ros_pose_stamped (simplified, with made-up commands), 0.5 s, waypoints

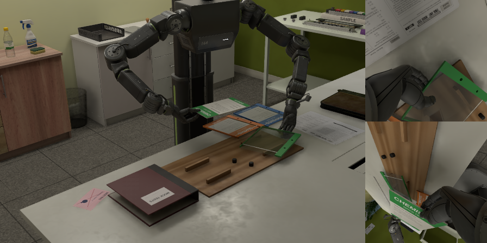R 408 -267 150, 25 95 20, 5 19 -98, 0, tips 13 35 104, 20 44 105, 5 45 104, -9 36 47, -18 35 43. L 562 69 43, 32 -90 -30, 1 -31 95, 25, tips 13 -21 104, 18 -58 105, 4 -58 105, -10 -58 102, -23 -60 92. Base. Camera 1984 -1173 920, -81 43 -41, 48 88 -3
right_pose: {position: {x: 0.4080, y: -0.2674, z: 0.1500}, orientation: {x: -0.627, y: 0.081, z: -0.098, w: 0.768}}
right_gripper: {position: 0.0000}
right_thumb: {thumb_x: 0.0126, thumb_y: 0.0352, thumb_z: 0.1037}
right_index: {index_x: 0.0199, index_y: 0.0440, index_z: 0.1051}
right_middle: {middle_x: 0.0053, middle_y: 0.0452, middle_z: 0.1040}
right_ring: {ring_x: -0.0085, ring_y: 0.0359, ring_z: 0.0467}
right_little: {little_x: -0.0179, little_y: 0.0347, little_z: 0.0430}
left_pose: {position: {x: 0.5620, y: 0.0693, z: 0.0434}, orientation: {x: 0.799, y: 0.099, z: 0.130, w: 0.579}}
left_gripper: {position: 0.0247}
left_thumb: {thumb_x: 0.0131, thumb_y: -0.0208, thumb_z: 0.1045}
left_index: {index_x: 0.0177, index_y: -0.0583, index_z: 0.1053}
left_middle: {middle_x: 0.0037, middle_y: -0.0578, middle_z: 0.1053}
left_ring: {ring_x: -0.0101, ring_y: -0.0581, ring_z: 0.1018}
left_little: {little_x: -0.0229, little_y: -0.0596, little_z: 0.0919}
base: {forward: 0.0000, left: 0.0000, turn_left: 0.000}

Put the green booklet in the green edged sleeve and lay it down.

right_pose: {position: {x: 0.4080, y: -0.2675, z: 0.1502}, orientation: {x: -0.626, y: 0.081, z: -0.098, w: 0.770}}
right_thumb: {thumb_x: 0.0204, thumb_y: 0.0736, thumb_z: 0.0756}
right_index: {index_x: 0.0142, index_y: 0.0229, index_z: 0.0931}
right_middle: {middle_x: 0.0033, middle_y: 0.0261, middle_z: 0.0914}
right_ring: {ring_x: -0.0087, ring_y: 0.0361, ring_z: 0.0463}
right_little: {little_x: -0.0176, little_y: 0.0347, little_z: 0.0431}
left_pose: {position: {x: 0.5640, y: 0.0669, z: 0.0371}, orientation: {x: 0.854, y: 0.112, z: 0.112, w: 0.496}}
left_gripper: {position: 0.0239}
left_thumb: {thumb_x: 0.0132, thumb_y: -0.0201, thumb_z: 0.1045}
left_index: {index_x: 0.0177, index_y: -0.0568, index_z: 0.1053}
left_middle: {middle_x: 0.0041, middle_y: -0.0578, middle_z: 0.1053}
left_ring: {ring_x: -0.0100, ring_y: -0.0575, ring_z: 0.1019}
left_little: {little_x: -0.0230, little_y: -0.0597, little_z: 0.0919}
